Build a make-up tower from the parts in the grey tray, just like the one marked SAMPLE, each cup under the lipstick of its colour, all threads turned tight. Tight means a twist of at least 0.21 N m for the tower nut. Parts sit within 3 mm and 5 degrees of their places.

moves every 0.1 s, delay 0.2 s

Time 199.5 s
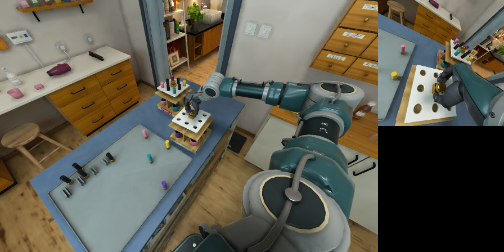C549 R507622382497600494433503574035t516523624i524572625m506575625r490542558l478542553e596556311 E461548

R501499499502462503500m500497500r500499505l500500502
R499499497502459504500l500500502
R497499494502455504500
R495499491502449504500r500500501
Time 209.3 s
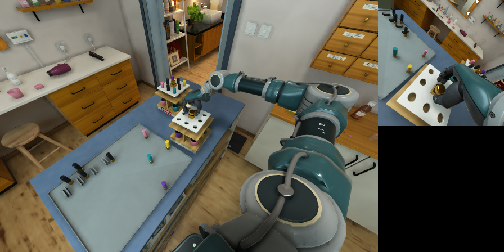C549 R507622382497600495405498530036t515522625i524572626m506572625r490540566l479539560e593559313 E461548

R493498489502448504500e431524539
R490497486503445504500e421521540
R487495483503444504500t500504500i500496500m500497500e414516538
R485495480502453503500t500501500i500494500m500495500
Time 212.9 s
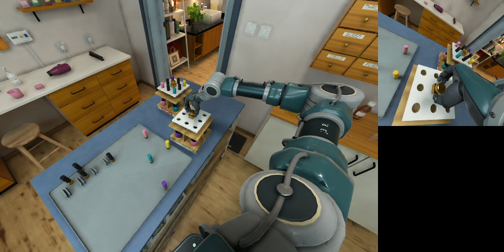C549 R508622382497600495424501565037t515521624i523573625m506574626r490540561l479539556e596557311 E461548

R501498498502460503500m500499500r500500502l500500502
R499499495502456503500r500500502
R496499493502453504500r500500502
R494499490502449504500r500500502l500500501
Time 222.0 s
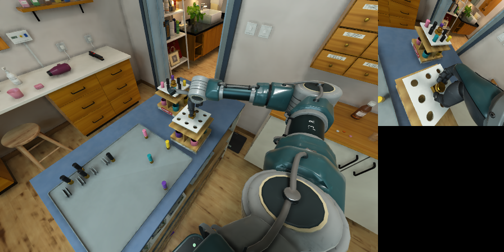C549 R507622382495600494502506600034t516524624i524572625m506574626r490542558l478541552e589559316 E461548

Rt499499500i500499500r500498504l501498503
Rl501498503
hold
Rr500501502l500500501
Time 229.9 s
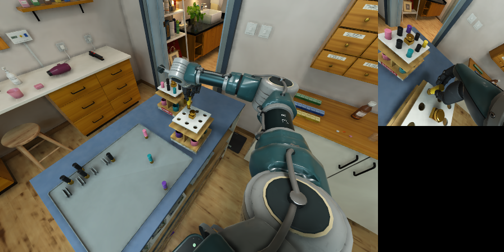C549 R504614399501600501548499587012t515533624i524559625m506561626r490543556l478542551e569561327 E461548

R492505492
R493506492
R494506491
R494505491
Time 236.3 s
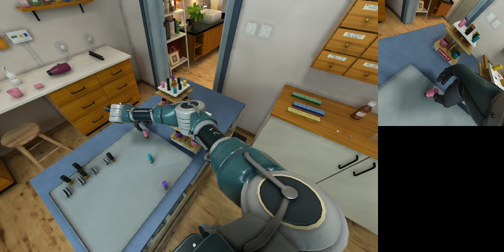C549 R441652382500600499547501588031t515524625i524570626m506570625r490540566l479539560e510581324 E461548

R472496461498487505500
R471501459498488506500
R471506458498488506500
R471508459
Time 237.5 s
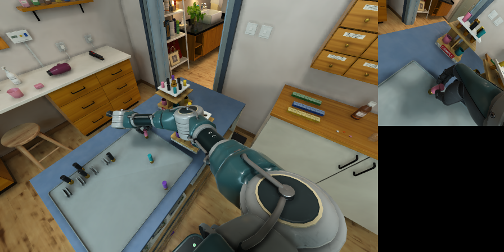C549 R440659380498600500547501588015t515533624i524561625m506564625r490541565l479539559e510584323 E461548

R474481464498489504500r500500497l501501497
R478469467t501518494r500500497l501501498
R482457468498490503500r500500497l500500498
R489449469499490503500m500490496l500500498e485480502
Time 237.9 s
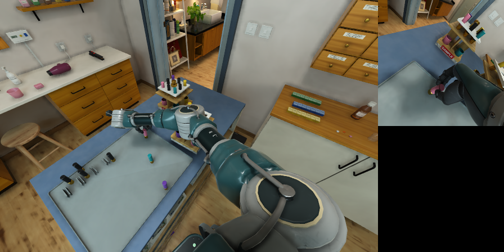C549 R440656380499600500547501588011t516534624i523559625m505562625r490540562l479540556e512583324 E461548

R496445469499491503500r500500497l500500498e493480504
R506445471499492502500e499482505
R517451472498493501500t500517494r500501498l500501498e505485505
R526456474499494501500
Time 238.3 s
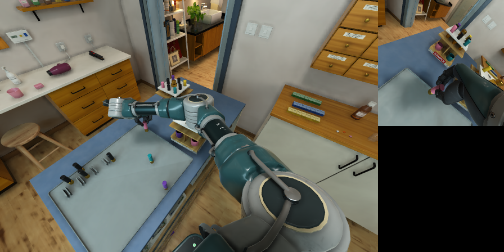C549 R446634379498600501548500588011t516534624i523559625m505562625r490540558l479540553e521574330 E461548

R533463475499495501500
R539470476499496501500r499501499l500501499
R544476478499497500500
R547480480
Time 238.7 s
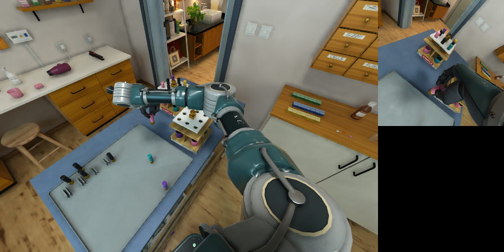C549 R460621376498600501548500588011t515534624i523559625m505562625r490541557l478541552e539568333 E461548

R549482481499498500500r500501499e527494498
R550483482499499500500e529493496
R551483485500500500500e526492495
R552484486e528494492
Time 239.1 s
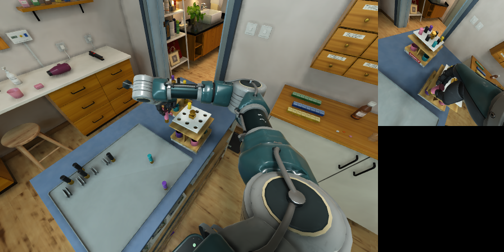C549 R483611371498600500547501588011t515534624i523559625m505562625r490542556l478542551e560564330 E461548

R552485486e527495490
R547494488e520495491
R537510491
R524520494
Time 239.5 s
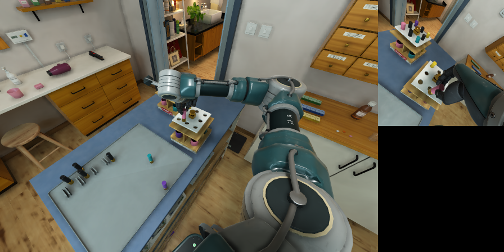C549 R502605366498600501547500588011t515534624i523559625m505562625r490542556l478542551e581559322 E461548

R511521497t499517494i499493498m500489495r500501500
R503514498500501500500
hold
hold
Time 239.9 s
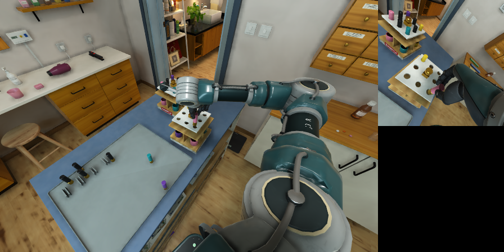C549 R510613365498600501548500588011t515534624i523558625m505562625r490543556l478542551e586559319 E461548

hold
hold
hold
R500501498
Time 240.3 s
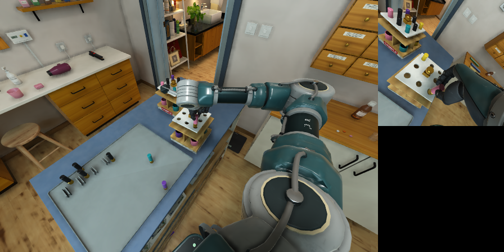C549 R510613365498600501548500588011t515534624i523558625m506562625r490543556l478542551e586559319 E461548

R500503498502500499500
R500505498503500497500
R500506498503500498500
R500506498
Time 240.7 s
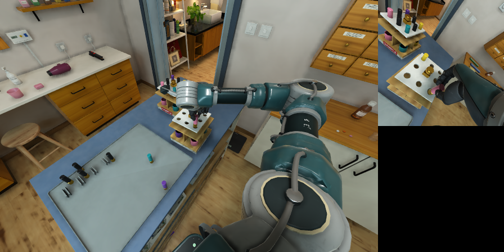C549 R510614365501600503548497588011t514534624i523558625m506562625r490543556l478542551e585559319 E461548

R501506498
R501506498
R501506498
R500506498
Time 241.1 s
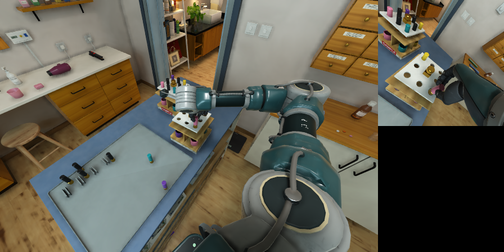C549 R510616365501600504548496588011t514534624i523558625m506562625r490543556l478542551e585560319 E461548

R500506498
R501507498
R501507498
R501506498
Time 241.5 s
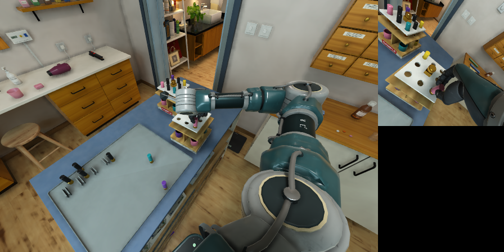C549 R510619365501600504548496588011t514534624i523558625m506562625r490543556l478542551e585561319 E461548

R500506498
R501506498
R501506498
R501506498
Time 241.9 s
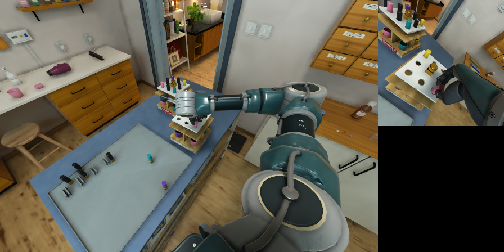C549 R510621365501600504548496588011t514534624i523558625m506562625r490543556l478542551e584562319 E461548

R501506498
R501506498
R501506498
R500506498
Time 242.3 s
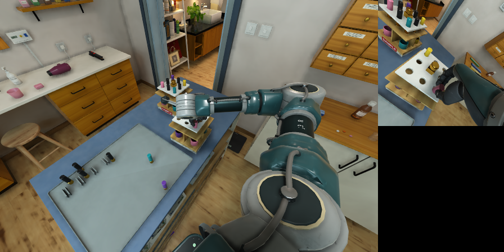C549 R510624365501600504548496588011t514534624i523558625m506562625r490543556l478542551e584562319 E461548

hold
hold
R501500498
Rt500516494i499495498m500488494
hold
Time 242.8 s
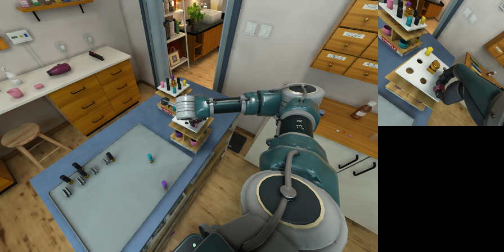C549 R510624366501600504548496588011t514534624i523558625m506562625r490543556l478542551e584563320 E461548

hold
hold
hold
R501500498t500509497i500498499m500494497
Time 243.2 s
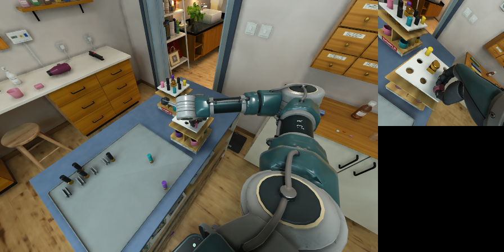C549 R510624365501600504548496588011t514534624i523558625m506562625r490543556l478542551e584563320 E461548

R501499498t500500501i500499500m500499500
Rt500499500i500501500m500501500
Rt500499500i500502500m500501500
Rt500499499i500503500m500502500
Rt500498500i500503500m500503500
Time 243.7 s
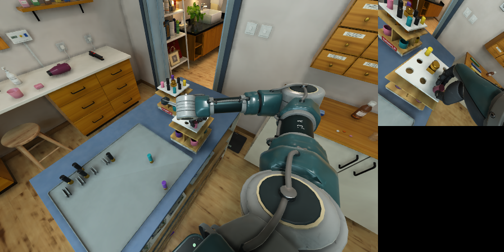C549 R510624365501600504548496588014t514532624i523559625m506563625r490543556l478542551e584562319 E461548

Rt500493500i500508500m500507500r500498503l501498502
Rt501493500i500508500m500506500r500499503l501497503
Rm500503500r500498506l500498505
R500500498t501498500r500500504l500499504
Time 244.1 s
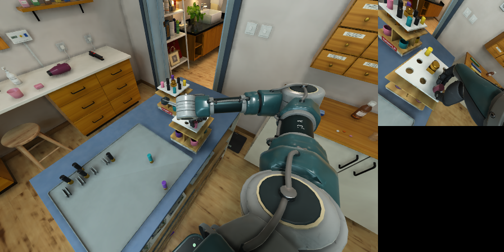C549 R510624365501600504548496588024t514528624i524565625m506568625r490542558l479541552e584562319 E461548

R500494498r500499503
R500485498500499500500r500500502l501500502
R494476495499498500500r500500502
R484472491499497500500r500500502l500500502
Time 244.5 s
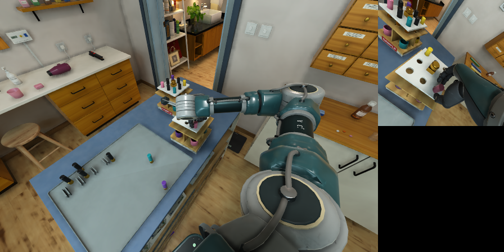C549 R510621365501600504548496588031t515524624i524569625m506570625r490541563l479539557e584562319 E461548

R470487485499495500500r500500502l500500502
R459508480499492500500
R453523478499491500500r500499501
R453527477499491500500r500499501e439520521
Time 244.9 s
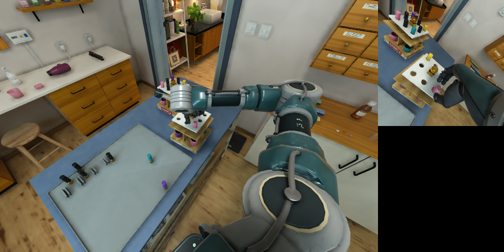C549 R499616361500600503541498591030t515524624i524569625m506570625r490541565l479539559e576563324 E461548

R454526476500491500500
R454525477500491501500
R454526476499491500500
R453526477499491500500
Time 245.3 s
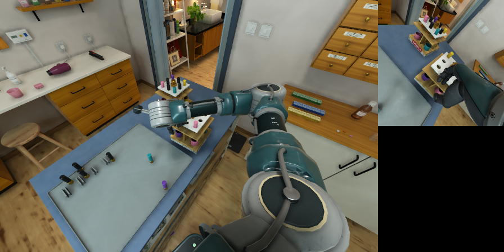C549 R479626352500600502529498596030t515524624i524569625m506570625r490540566l479539559e560570329 E461548

R454527477499491500500e442520501
R456529477499492501500e445518498
R465533481499494501500
R476537486499495500500
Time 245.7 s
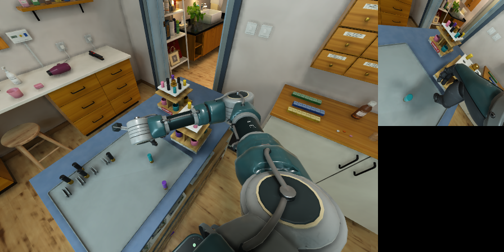C549 R463637345500600500518500598030t515524624i524569625m506570625r490540566l479539559e542578330 E461548

R489532492
R497523496
R500513497
hold
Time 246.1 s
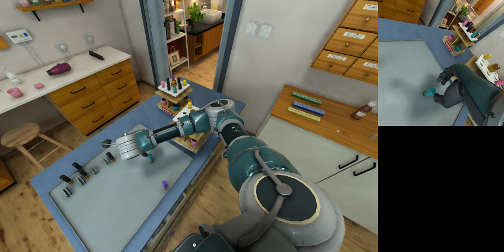C549 R454651341500600499512501599030t515524624i524569625m506570625r490540566l479539559e535585328 E461548

hold
hold
R501507497501500500500
R501514496501501501500
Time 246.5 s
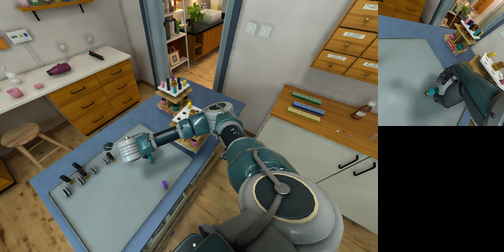C549 R453652341500600499512501599030t515524624i524569625m506570625r490540566l479539559e535585328 E461548

R501517495
R500515496t500502500i500499500m501498500e482506496
R500511497t500507500i500493500m501492500
R500505498t500511500i500490500m500489500
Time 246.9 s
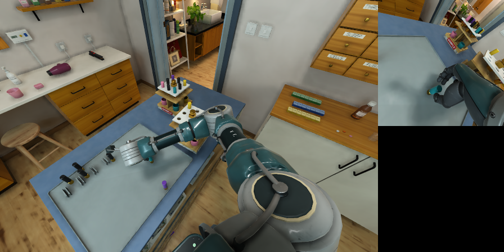C549 R454658340499600500513501599030t515525624i524569625m506570625r490540566l479539559e535588327 E461548

Rt500501500i500501500m500499500
Rt500507498i500498499m500497498r500500499l500500499
Rt501513496i499495499m500494497r500500497l501500497
Rt502519494i499490498m499490497
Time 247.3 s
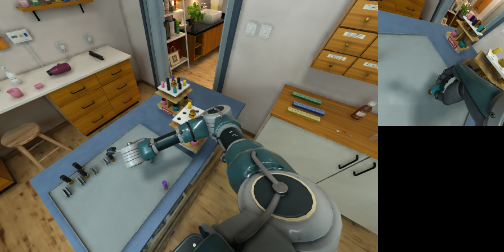C549 R454659340499600500513500599019t515531624i524565625m506564625r490540566l479539559e534588327 E461548

R500500497t501516495m499490497r500500497
R500493497i499494498m499489496r500500497l501500497
R500484498t500509498i499497499m500491497
R502471499r500500497
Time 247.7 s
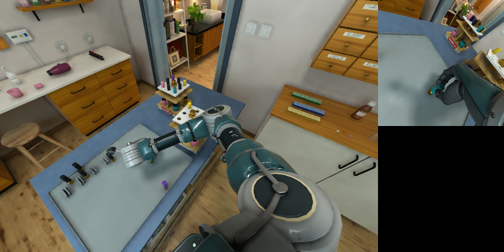C549 R454658340499600500513500599011t516535623i523560624m506563625r490540562l479539556e535588327 E461548

R504461500t499509497r500500497l500500498
R507453502t499510496i500498499e494480507
R511451504500501499500t499512496i500497499m500491496r499501498l500501498e497476508
R516450508500502499500t500514495i500496499e501477507
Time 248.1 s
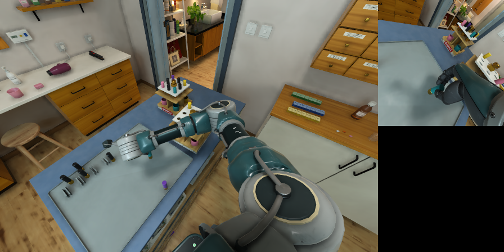C549 R455642341498600500513500599012t516534624i523559624m506562625r491540559l479539553e538581329 E461548

R521452511500502499500t500516494i499495498m500489495r500501499l500501499e507478506
R526456515500502500500r500501499l500501499e514478505
R531461517500503500500t500517494i499495498m499488495
R535466520500503500500t499510497i500498500m499491496r500501499l500501499
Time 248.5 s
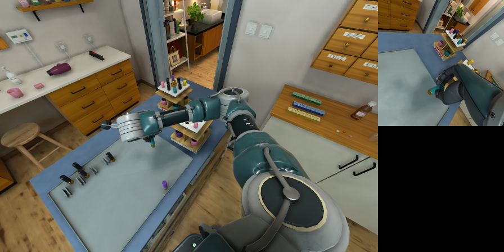C549 R463622346498600500516500599011t516535623i523559624m507562625r490541557l479540552e547570332 E461548

R538471522500503499500r500501499
R541477525500503499500
R542481526500504500500r499501499
R543484526500504500500e521492494
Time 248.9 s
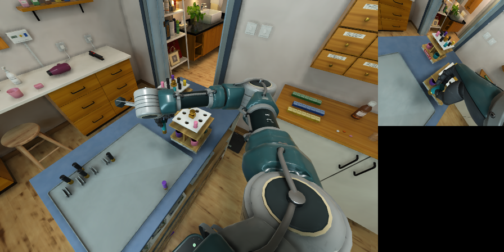C549 R479609356499600500520500598012t516534624i524559625m506562625r490542556l478541551e563563330 E461548

R544486527500504500500e518492494
R545488527500504500500e515494494
R545488527500504500500
R545487528500504500500
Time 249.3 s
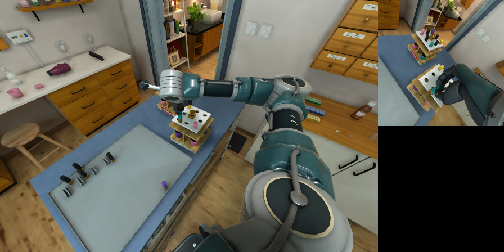C549 R497603368498600500525500597012t516534624i524559625m506562625r490542556l478541551e579558323 E461548

R544490528500503500500t498511497i499498499r500501500
R544500527501503500500
R541511524501503500500
R530524517500503500500t499512496
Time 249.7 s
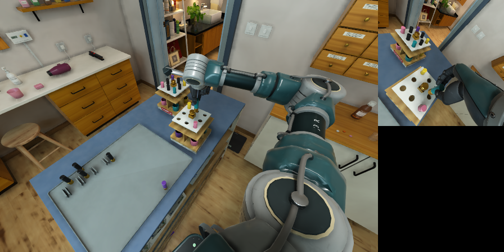C549 R516600381499600500530500595012t515534624i523559624m506562625r490543556l478541551e591556315 E461548

R517531509t499514495i499497499m500490496
R507528502t499516494i499496498m500489495
R502519499t499517494i499495499m500488495
R501509497t499514495i500497499m500489495
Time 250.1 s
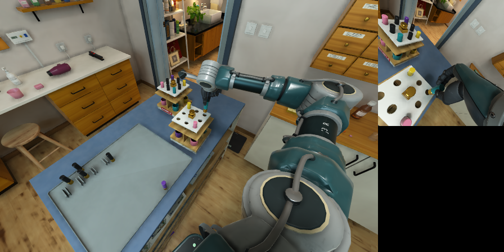C549 R524611386499600500532500595011t515534624i523559624m506562625r490543556l478541551e594556312 E461548

R501503497501500501500t499510497i500498500m500491496
hold
hold
hold
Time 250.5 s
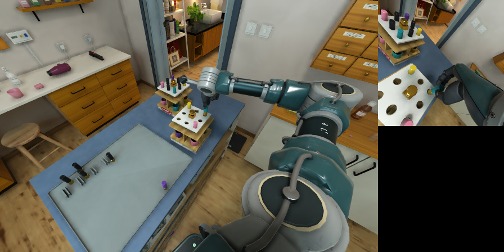C549 R524613386498600501532500595012t515534624i523559625m506562625r490543556l478541551e595556312 E461548

R500502499502501499500
R500504498504501498500
R500506498503500498500
R501506498
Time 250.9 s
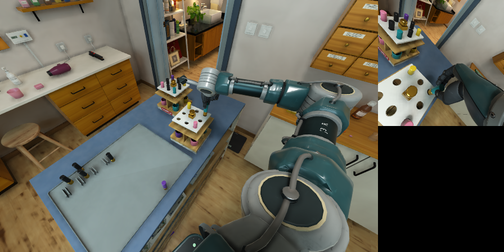C549 R524614386500600504533496594012t515534624i523559625m506562625r490543556l478541551e594557312 E461548

R501506498
R501506498
R501506499
R502506499
